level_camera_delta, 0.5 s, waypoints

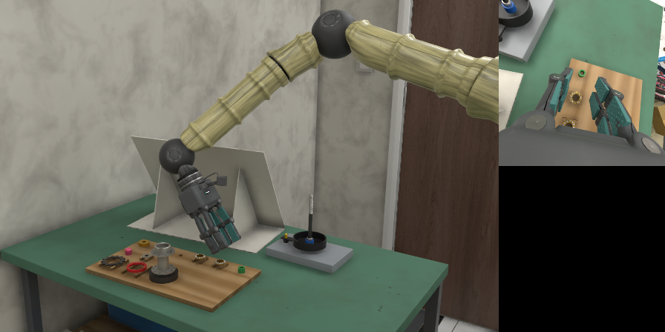R -60 531 1259, 50 82 -30, -51 -1 -86, 42. Base. Camera 614, 0 27 96, 100 0 0

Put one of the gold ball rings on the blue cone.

R499534502500500501500 B500500500
